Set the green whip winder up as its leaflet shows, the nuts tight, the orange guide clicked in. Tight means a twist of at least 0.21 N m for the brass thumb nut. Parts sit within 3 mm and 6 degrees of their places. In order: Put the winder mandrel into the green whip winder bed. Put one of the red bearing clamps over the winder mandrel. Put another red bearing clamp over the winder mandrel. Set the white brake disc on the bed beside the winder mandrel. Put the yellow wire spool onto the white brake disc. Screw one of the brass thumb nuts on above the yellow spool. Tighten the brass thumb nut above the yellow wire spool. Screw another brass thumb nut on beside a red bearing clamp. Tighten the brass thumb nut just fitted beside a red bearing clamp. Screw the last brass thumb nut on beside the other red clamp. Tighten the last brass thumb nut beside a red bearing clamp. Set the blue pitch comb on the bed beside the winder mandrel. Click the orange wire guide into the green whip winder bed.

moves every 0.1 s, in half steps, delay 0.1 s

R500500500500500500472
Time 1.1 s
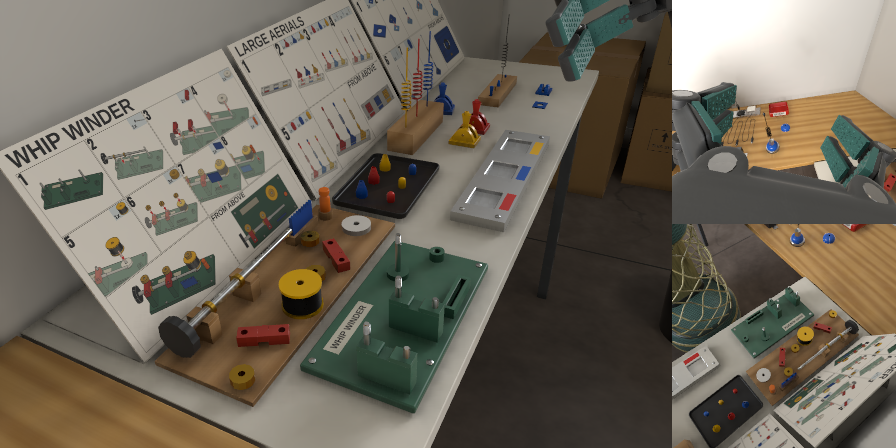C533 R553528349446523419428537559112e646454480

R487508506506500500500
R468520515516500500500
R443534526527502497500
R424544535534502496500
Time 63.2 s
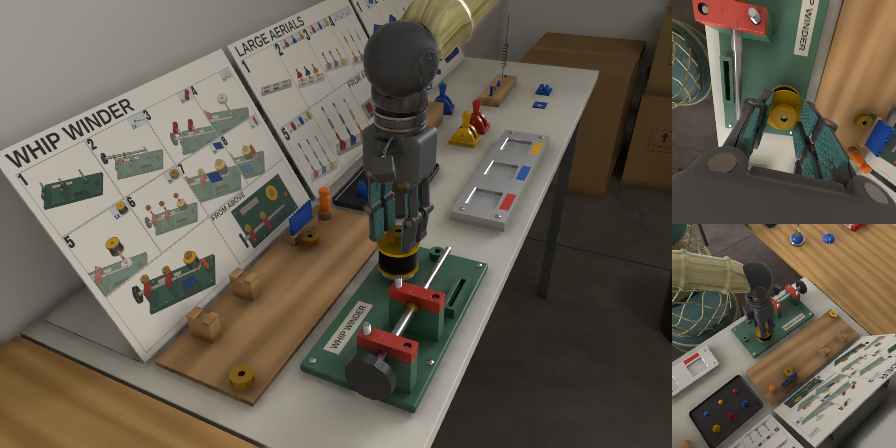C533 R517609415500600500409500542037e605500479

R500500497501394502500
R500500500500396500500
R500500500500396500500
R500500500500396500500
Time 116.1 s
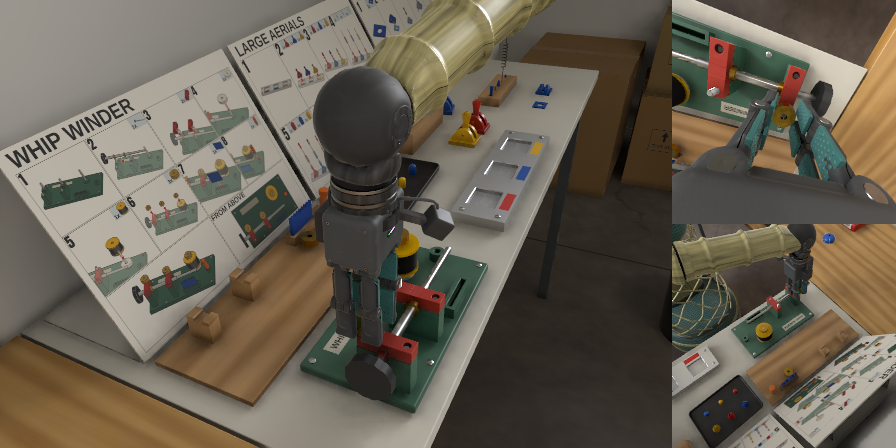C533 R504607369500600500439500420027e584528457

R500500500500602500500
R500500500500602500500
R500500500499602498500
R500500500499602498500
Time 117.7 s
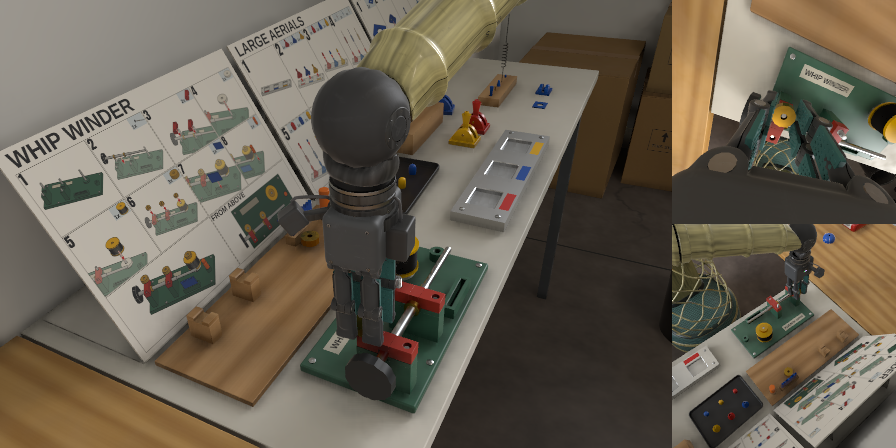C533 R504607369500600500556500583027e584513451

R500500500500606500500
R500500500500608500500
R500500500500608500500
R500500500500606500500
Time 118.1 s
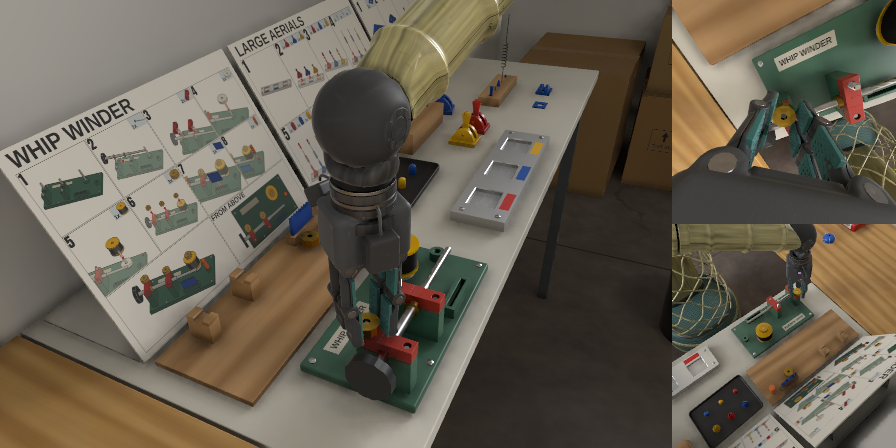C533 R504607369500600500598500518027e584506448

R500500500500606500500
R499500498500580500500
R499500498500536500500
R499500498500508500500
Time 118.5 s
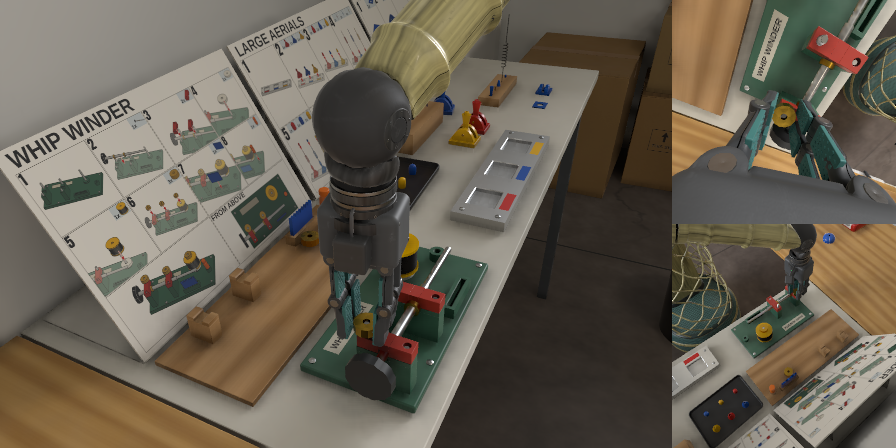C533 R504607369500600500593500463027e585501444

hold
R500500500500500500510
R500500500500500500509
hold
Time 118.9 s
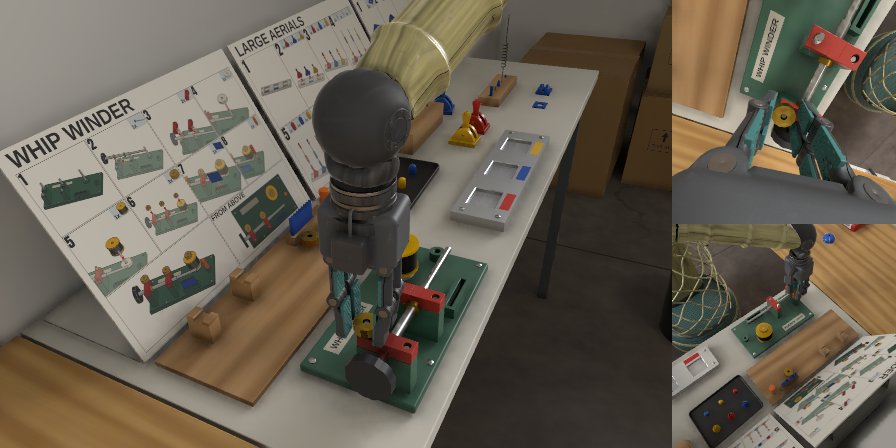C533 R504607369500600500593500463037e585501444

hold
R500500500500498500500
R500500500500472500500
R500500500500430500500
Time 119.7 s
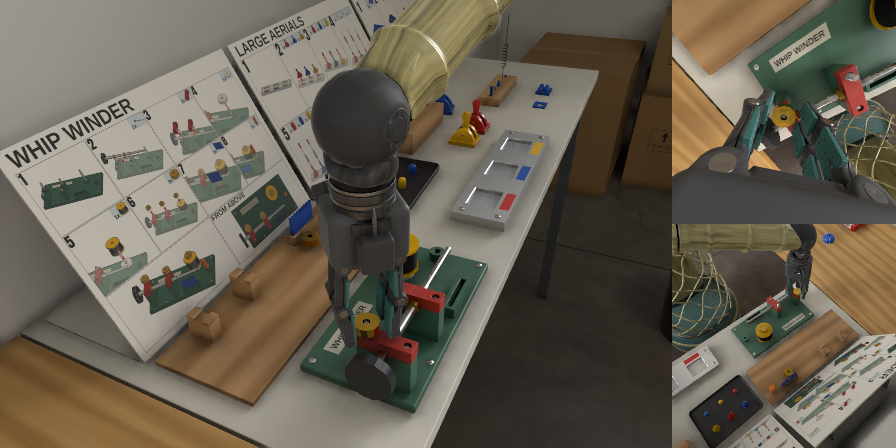C533 R504607369500600500590500544036e584509449

R500500500501396502500
R502500499500394500500
R501500502500394500500
R500500500500394500500e500530516
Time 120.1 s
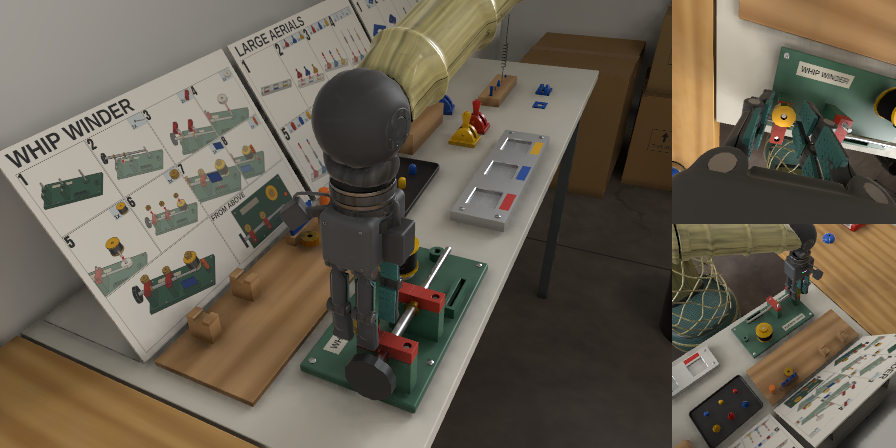C533 R504607369500600500533500594036e584514452

R500500500501394502500
R502500499500396500500
R502500499500396500500
R500500500500394500500
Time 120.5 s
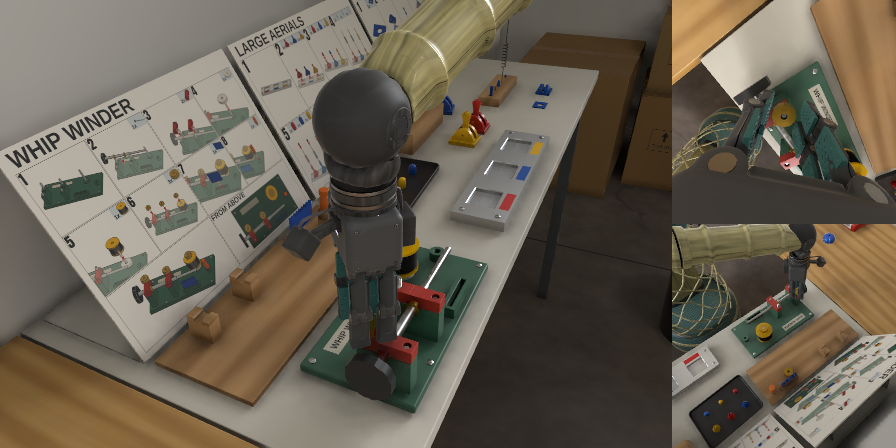C533 R504607369500600500457500590036e584519454

R500500500501394502500
R499500498501396502500
R500500500500394500500
R500500500500394500500
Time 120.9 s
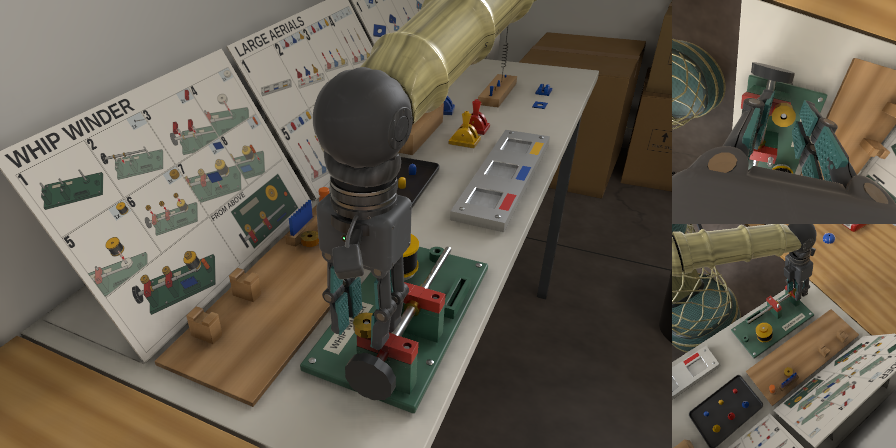C533 R504607369500600500406500533036e584523455

R500500500500396500500
R502500499501396502500
R502500499501394502500
R500500500500394500500e500522506
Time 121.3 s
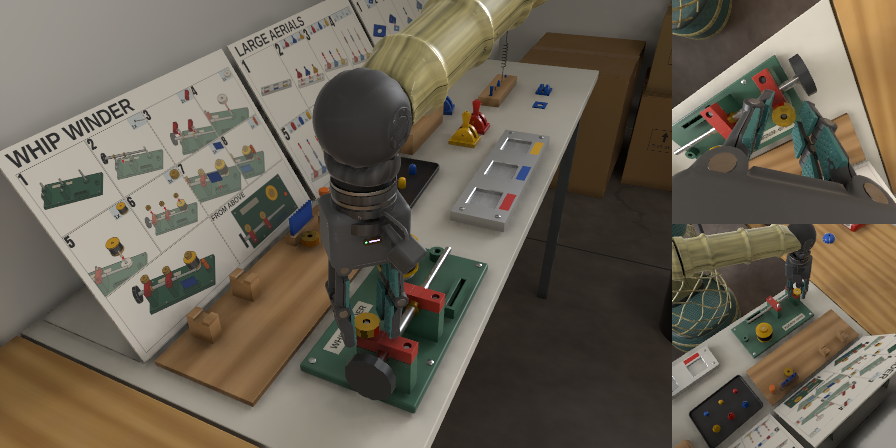C533 R504607369500600500410500457036e584526456

R500500500500396500500
R500502500501396502500
R499498498501394502500
R500498500500394500500
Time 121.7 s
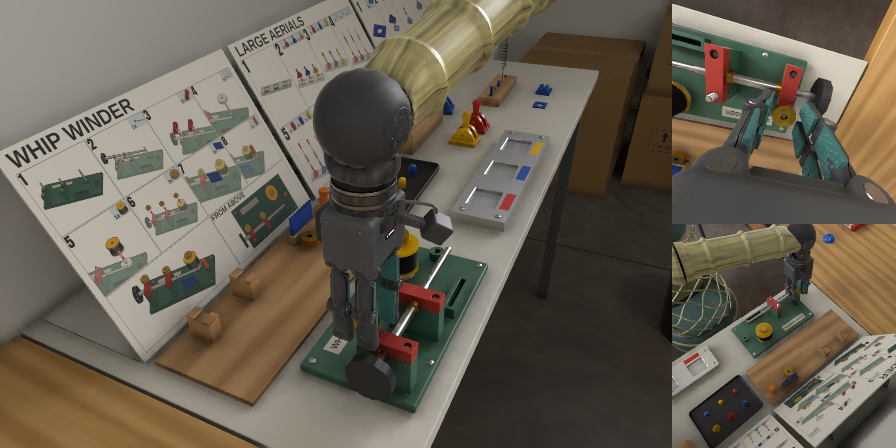C533 R504607369500600500467500406036e584529457

R500500500500422500500
R500502500500464500500
R502500499
hold
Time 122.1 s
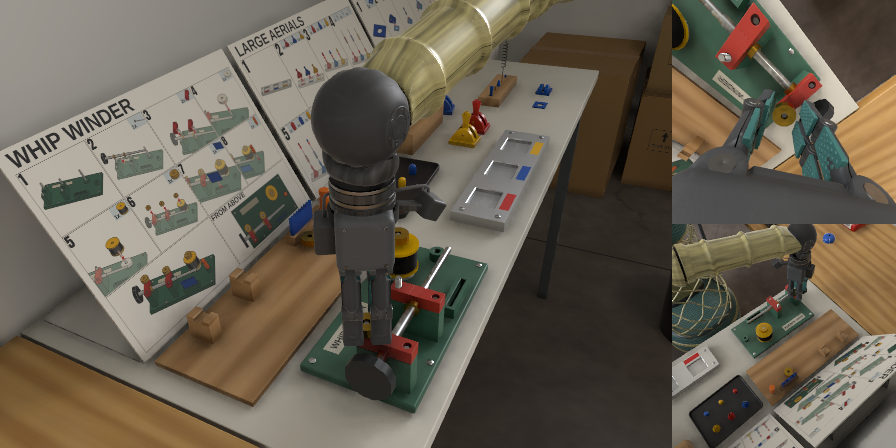C533 R504607369500600499502499400036e584530457

R500500500501502502464
R500500500
R502498499500500500500
hold
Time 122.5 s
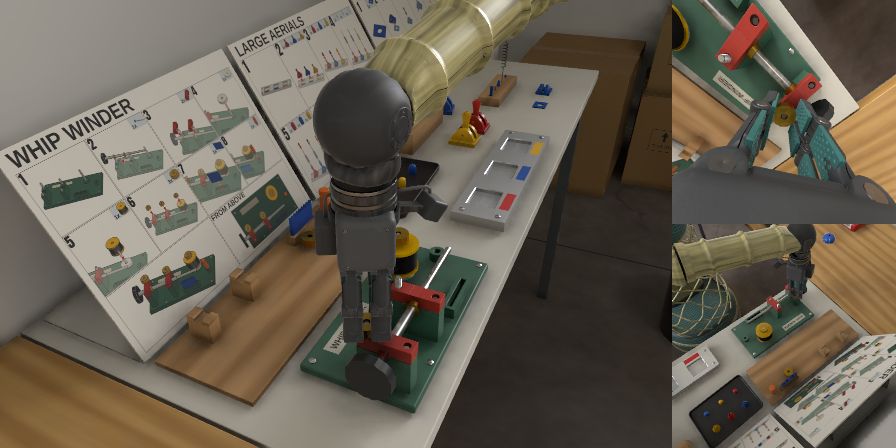C533 R504607369500600500501500400025e584530457

hold
R500498500500526500500
R500500500500566500500
R500500500499594498500
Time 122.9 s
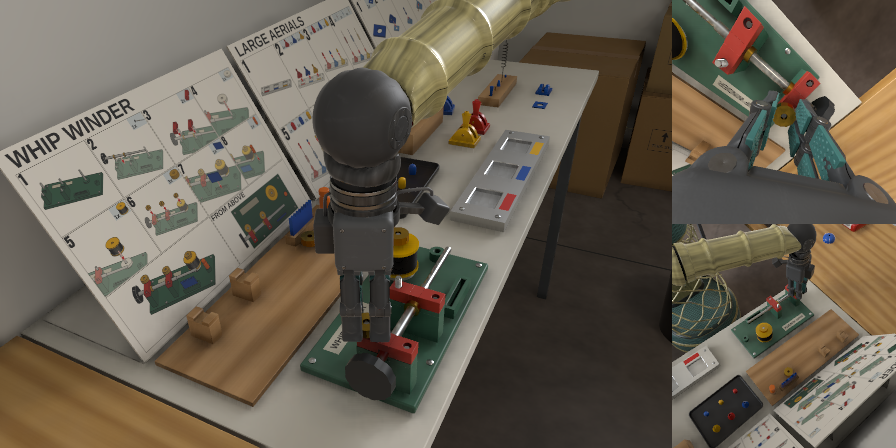C533 R504607369500600500479500402025e584529457

R500500500499602498500e499498498
R500500500499602498500
R500500500500602500500
R500500500500600500500
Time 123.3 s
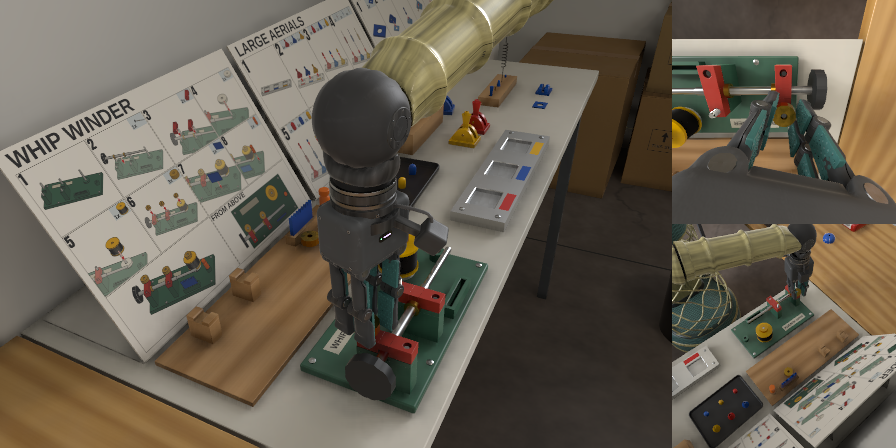C533 R504607369500600500417500444025e584527457

R500500500500600500500
R500500500499602498500
R499500498499602498500
R499500498500602500500
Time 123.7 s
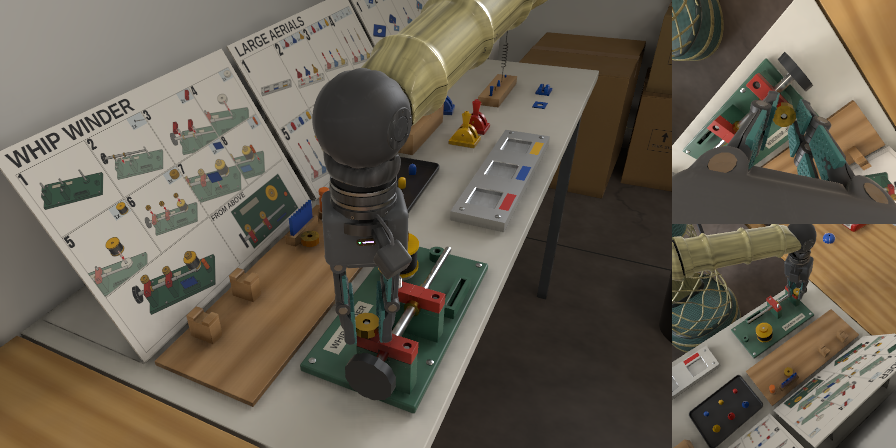C533 R504607369500600500401500515025e584524456

R500500500500602500500
R500500500500602500500
R500500500500602500500
R499500498499602498500
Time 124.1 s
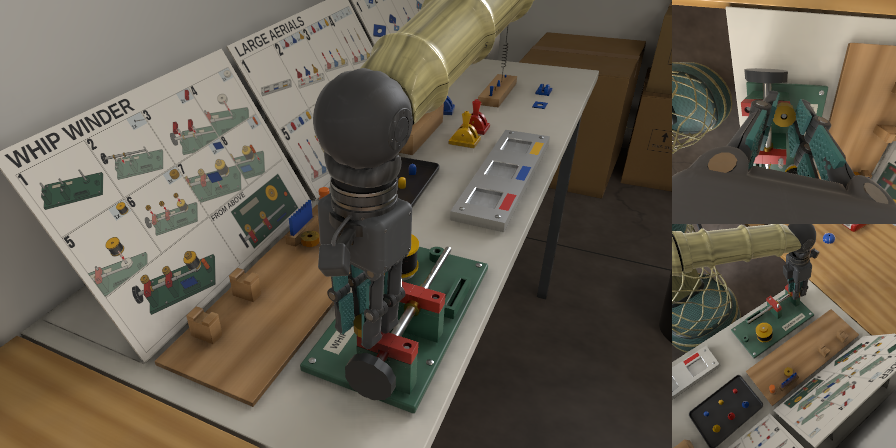C533 R504607369500600500439500579025e584520454

R499500498499604498500
R500500500499604498500
R500500500500606500500
R500500500500606500500e502484493
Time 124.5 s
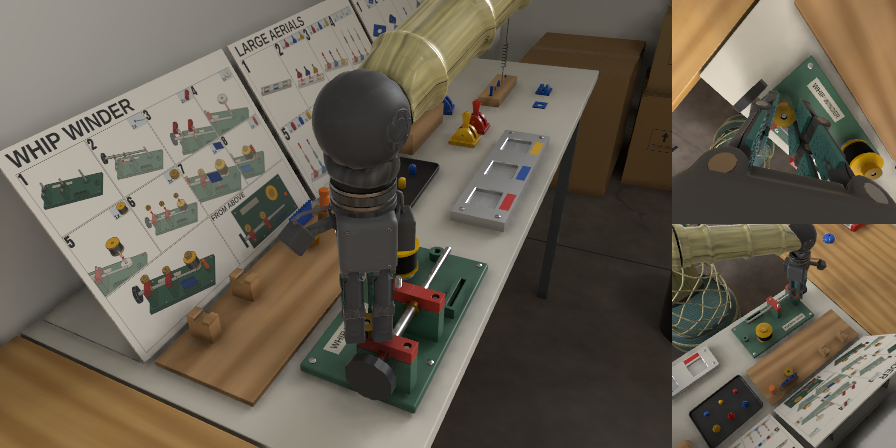C533 R504607369500600500512500599025e584516452

R500500500500606500500
R500500500500608500500
R500500500500608500500
R500500500500608500500
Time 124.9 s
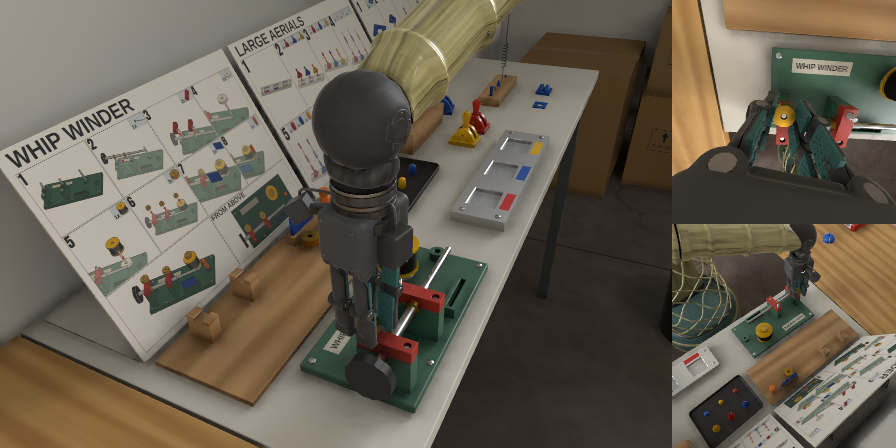C533 R504607369500600500580500561025e584511450

R500500500500606500500
R500500500500606500500
R500500500500606500500
R500500500500604500500
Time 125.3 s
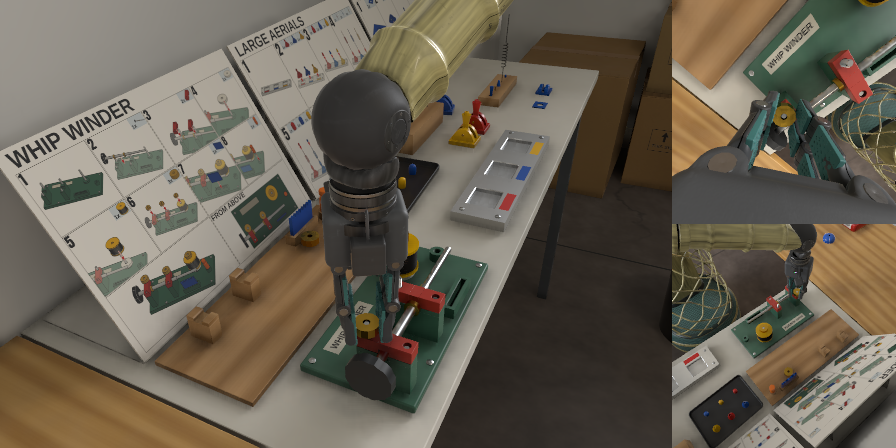C533 R504607369500600500599500487025e584505447

R500500500500570500500
hold
R500498500500508500500
hold
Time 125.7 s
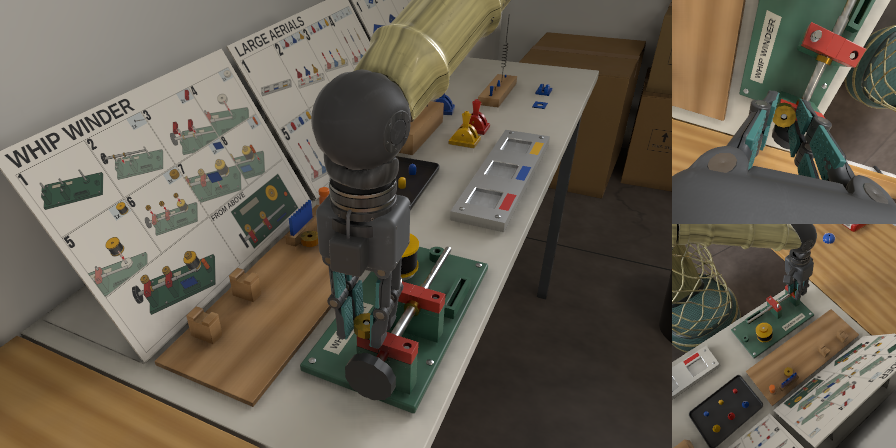C533 R504607369500600500591500459025e585502445

R500498500500504500510
hold
hold
hold
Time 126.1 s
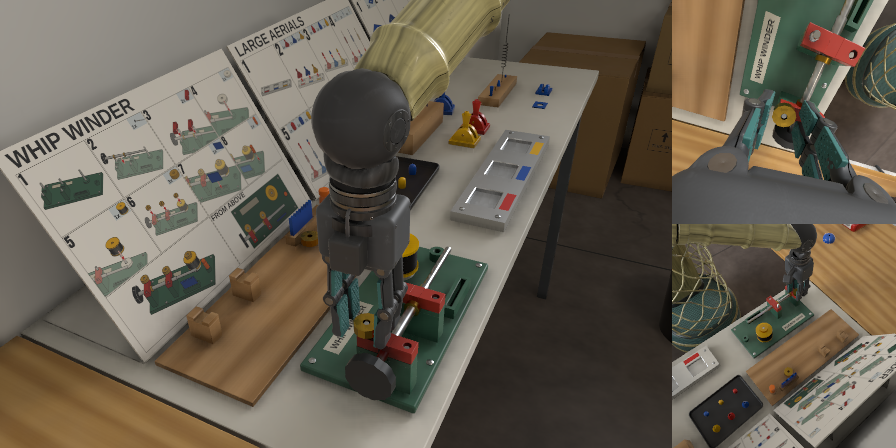C533 R504607369500600500590500457036e585502445

hold
hold
R500476503500498500508
R496456511500494500500
R489464545500474500500
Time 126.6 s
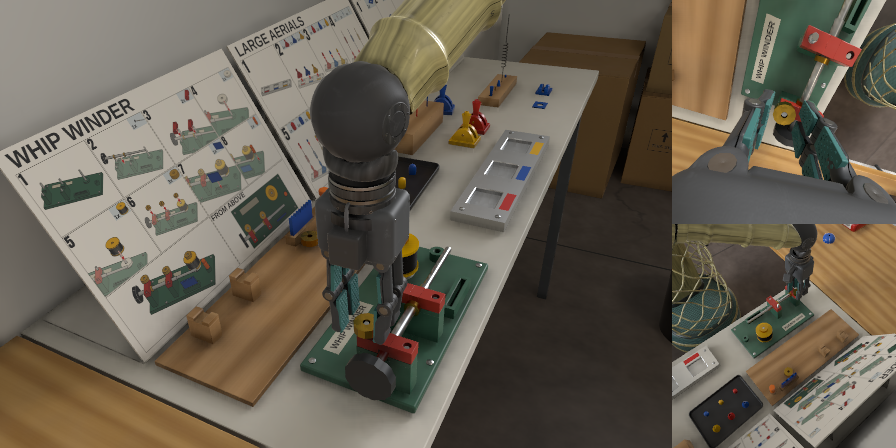C533 R503602370500600500591500459044e586500446

R481490578500452500500
R474506600500440500500
R474510603500438500500
R474508600500438500500
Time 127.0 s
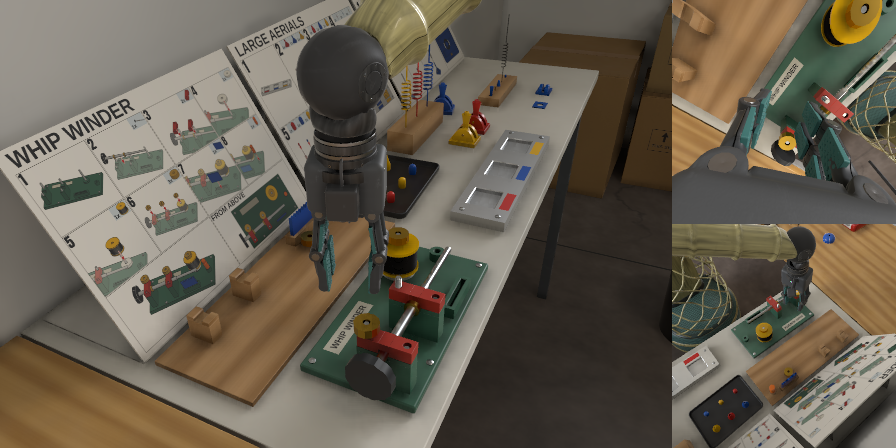C533 R499602389500600500600500498044e590505458

R474510600500436500500
R472512605501436502500
R474512603501438502500
R475510599501438502500
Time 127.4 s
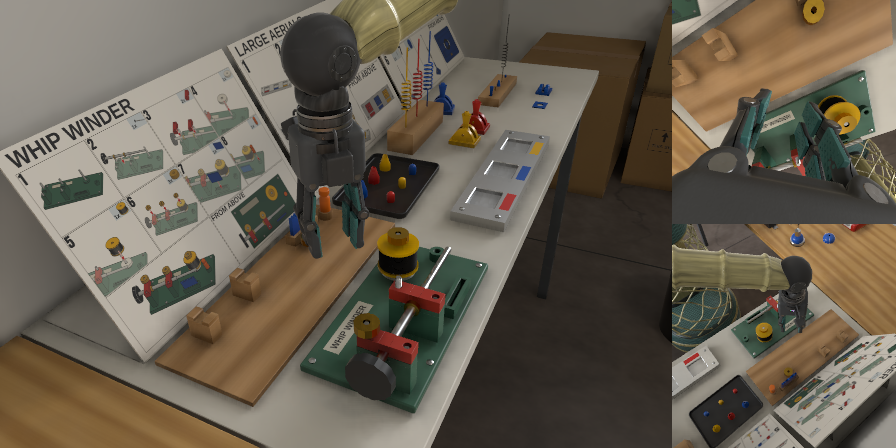C533 R493604411500600500590500544044e593513469

R474512600501438502500
R475516596501440502500
R478516586501448502500
R485520559500462500500
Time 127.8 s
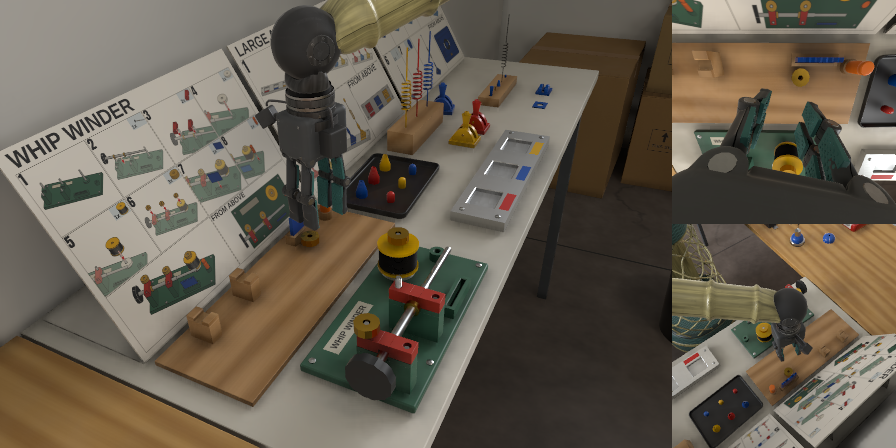C533 R488607432500600500563500577044e596520475

R491522532500478500500
R496516511
R500504503503498500500
hold
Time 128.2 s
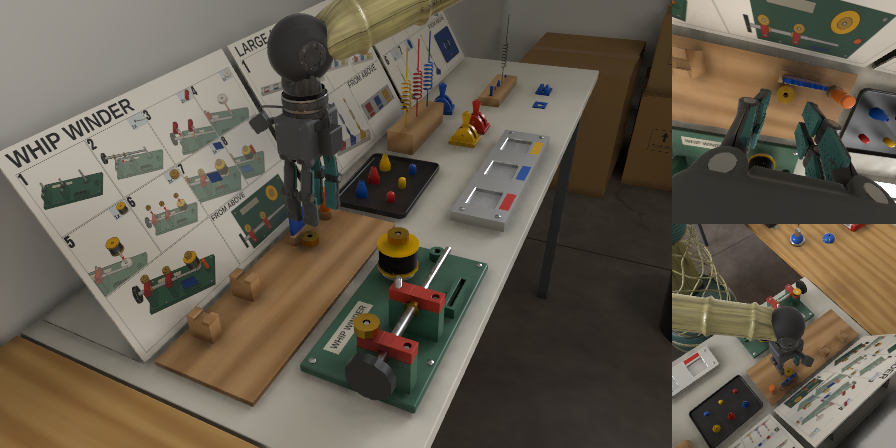C533 R487611436500600500555500583044e596522476

hold
hold
hold
R500520497
R502540496
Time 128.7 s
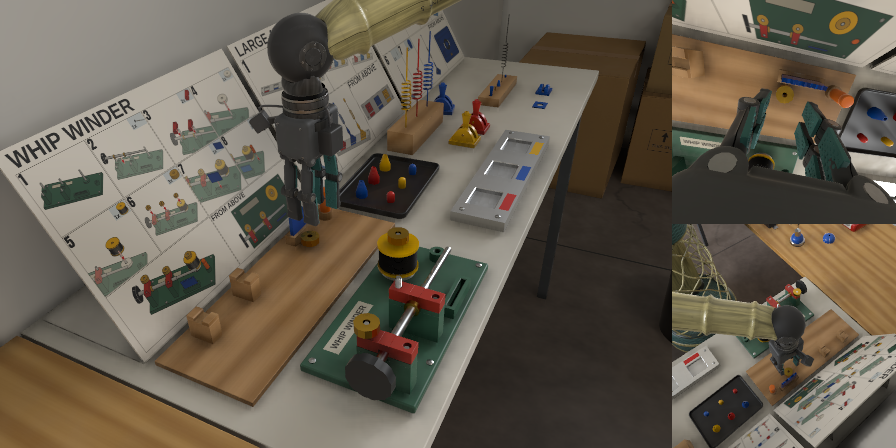C533 R487612436500600500555500583044e596523476

R502554496
R502550499
R502544499
R500530500
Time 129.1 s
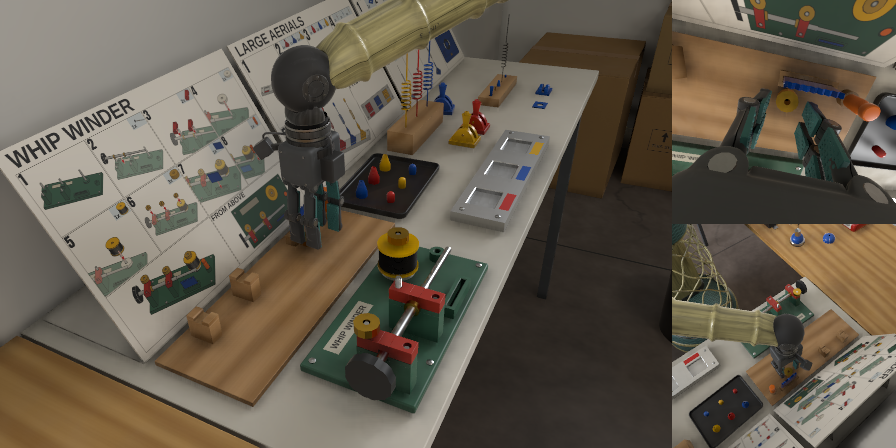C533 R487622435500600500555500583044e595528475

R502518499
hold
hold
hold
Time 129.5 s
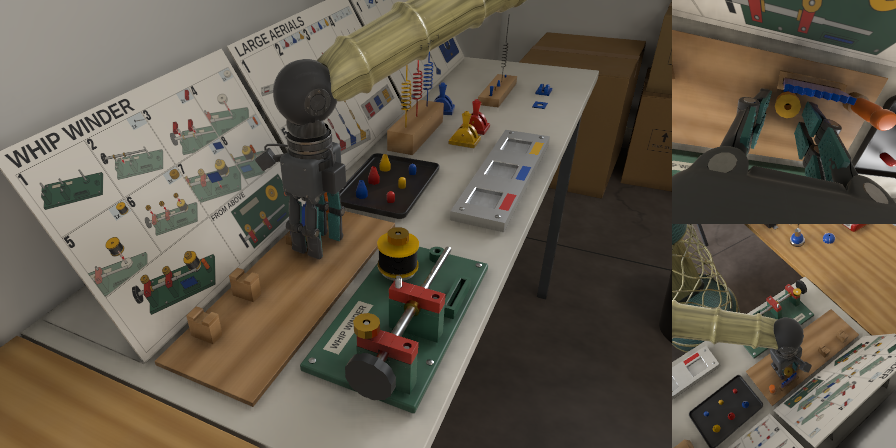C533 R487625435500600500555500583044e595530475

hold
R500500500500500500460
R500498500500500500460
R500498500500500500460
R500500500500500500471
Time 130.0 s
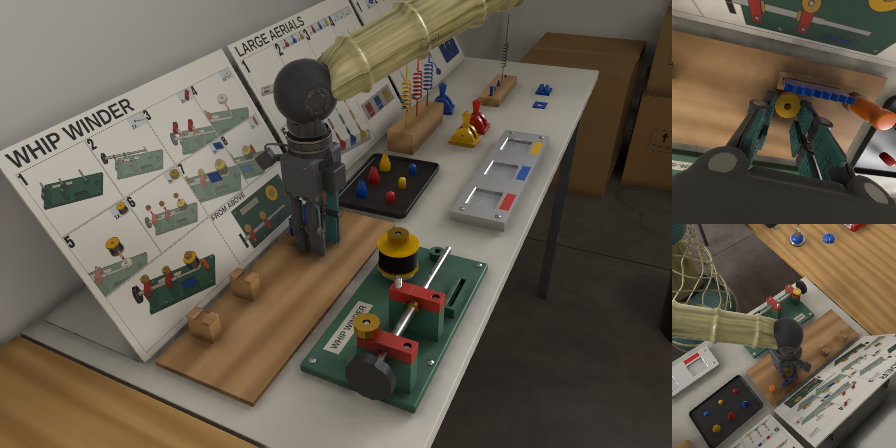C533 R487625435500600500555500583028e595530475

R500500500
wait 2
R500472500
R502444499
R502416496500492500500
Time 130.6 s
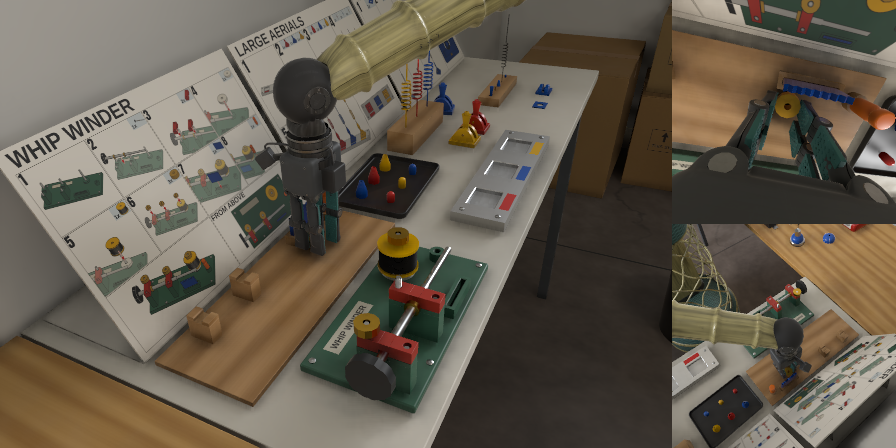C533 R487621436500600500555500583028e595526476

R505408490500476500500
R510422478500444500500
R518448466500414500500e508488509
R521476457500396500500
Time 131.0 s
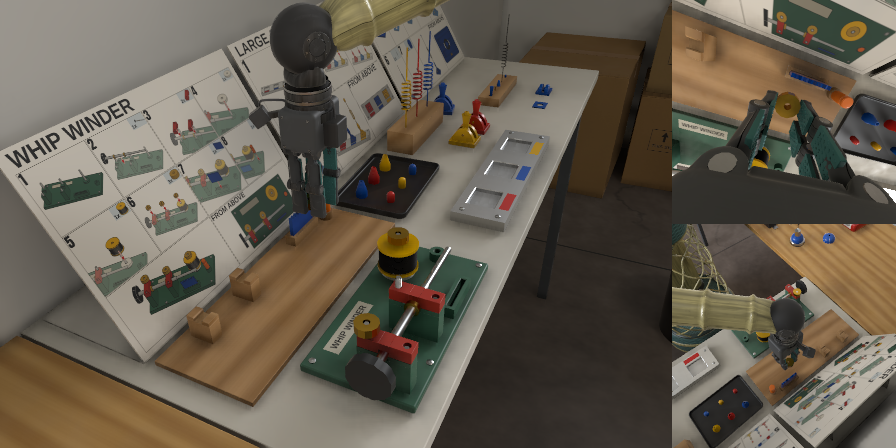C533 R489604432500600500529500596028e598520477

R520490459500392500500
R520498459500392500500
R522498459500392500500
R522496459500392500500
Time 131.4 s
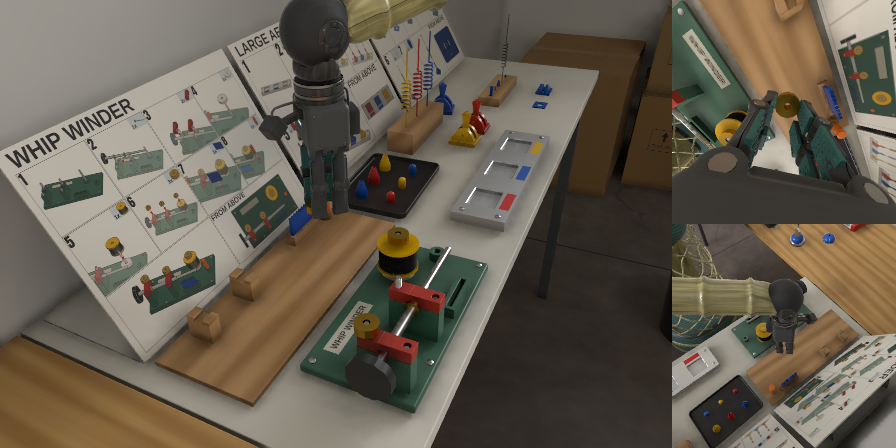C533 R493602423500600500451500587028e598521478

R522496459503392500500
R521496457500390500500
R520496456500392500500
R520496459500392500500
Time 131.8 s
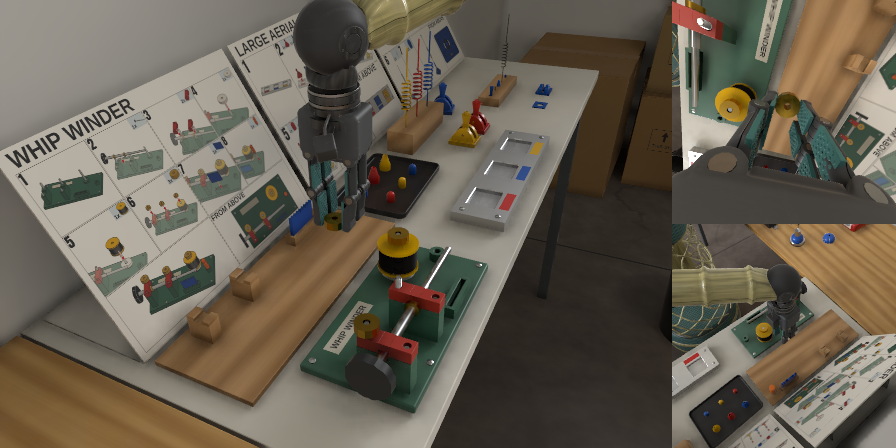C533 R498602414500600500403500525028e598522478

R520496459500392500500
R521496457500392500500e493516495
R522498459500392500500
R522498459500392500500
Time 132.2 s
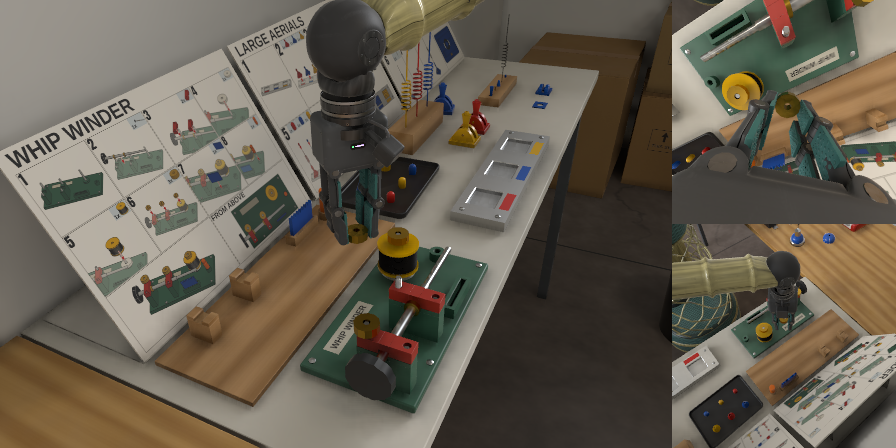C533 R502601405500600500415500447028e597525478

R520496459501392502500
R521496457501392502500
R521496457502392499500
R521496457502390499500
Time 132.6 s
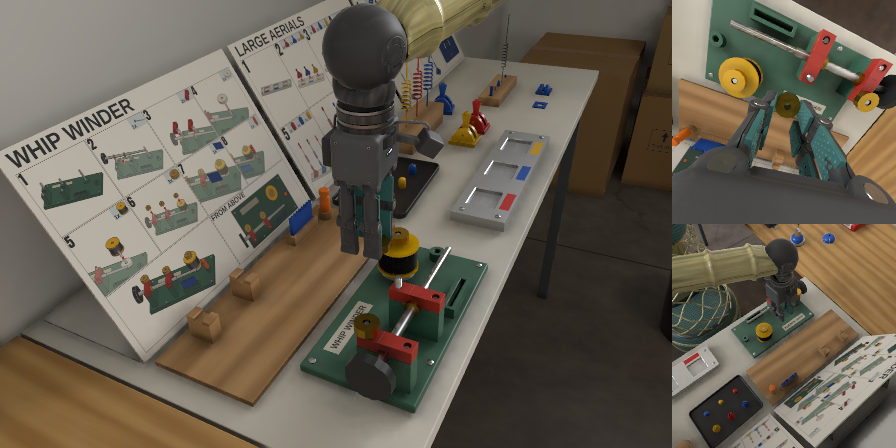C533 R507600397500600500479500402028e596525476

R520496459500394500500e492512491
R516500464500406500500e493514492
R515504471500422500500e493510492
R510508481500450500500e496508495
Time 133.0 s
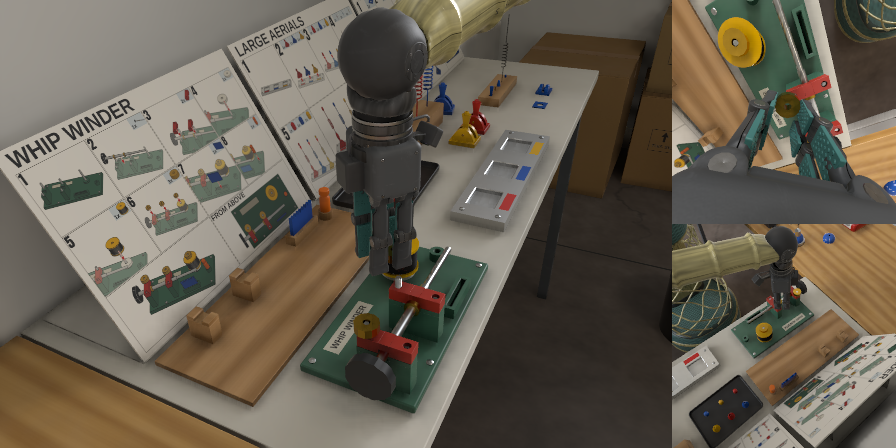C533 R511600388500600500551500414028e594527474

R505512490500476500500e499508498
R503514497500490500500e497512500
R502510499
hold
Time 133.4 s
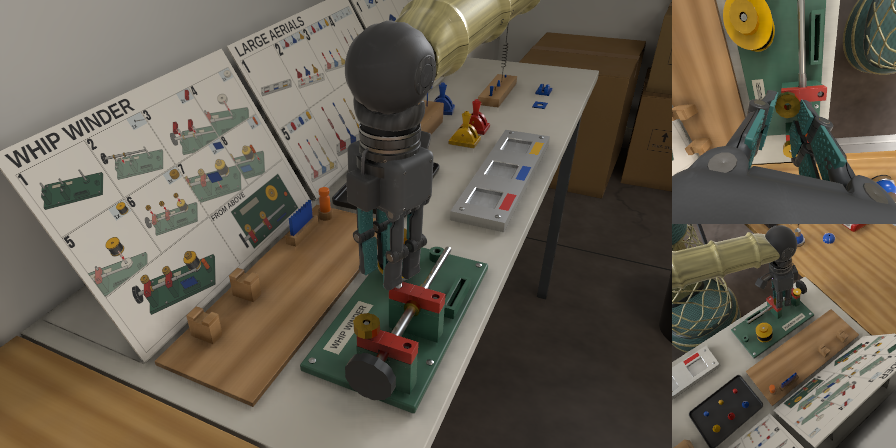C533 R512602387500600500565500424028e594529474

hold
hold
hold
R500504497
R500510497
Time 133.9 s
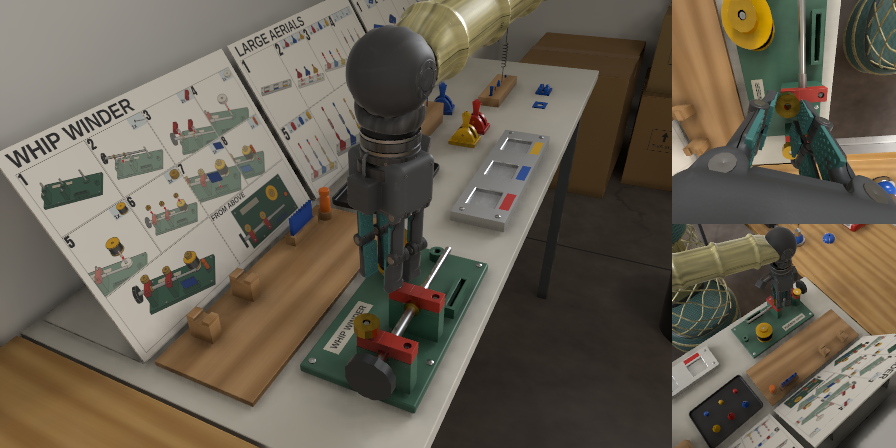C533 R512603387500600500565500424028e593530474

R500512497
R502510499
R502512499
R500514500
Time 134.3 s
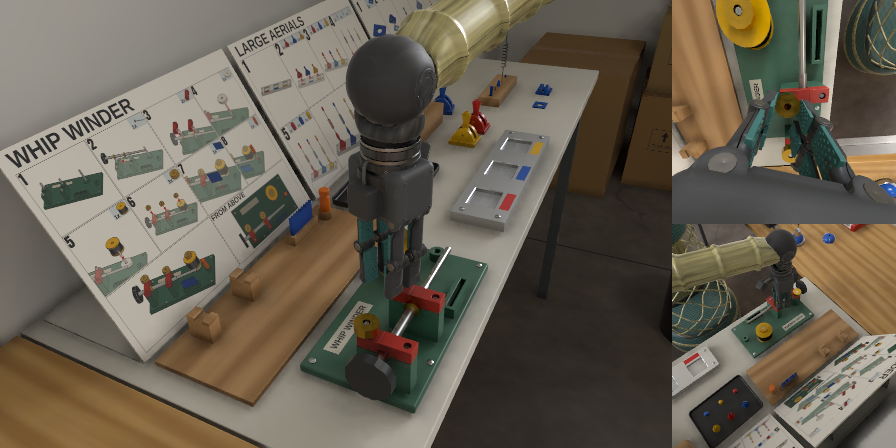C533 R512606386500600500565500424028e593531473

hold
hold
R502502499500500500510
R502500499500500500509
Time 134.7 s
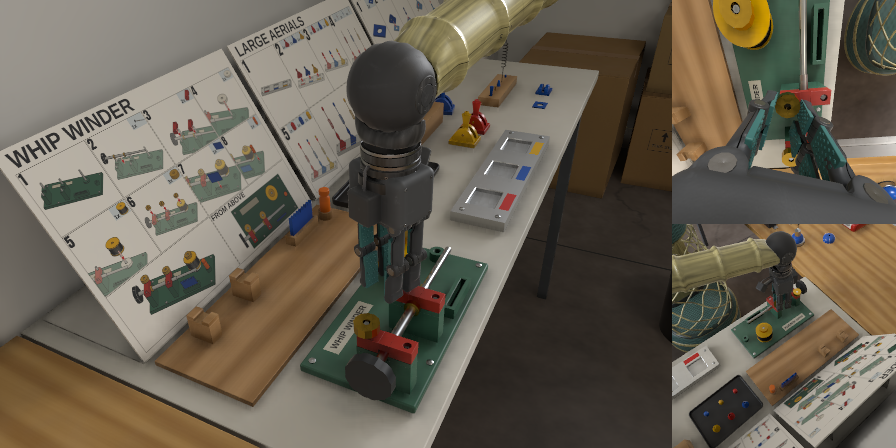C533 R512607386500600500565500424028e593531473

R505500503
R511496509
R513498512
R511498512
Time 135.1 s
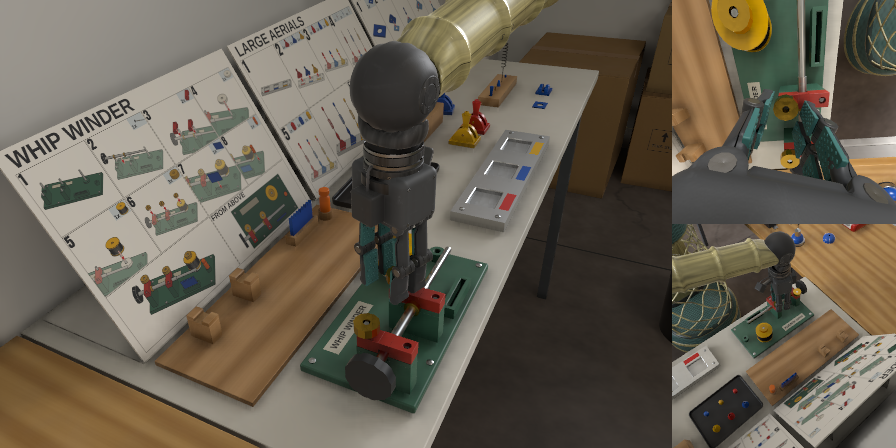C533 R513607387500600500565500424037e595531475

R507500508
hold
hold
hold
